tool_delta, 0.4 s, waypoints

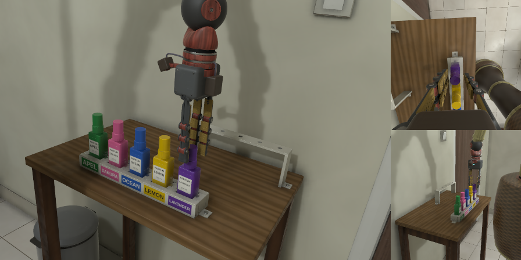R 17 288 603, 0 100 0, -52 0 -85, 42. Base. Camera 433, 3 38 93, 100 -9 0

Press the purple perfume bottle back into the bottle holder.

R501499530
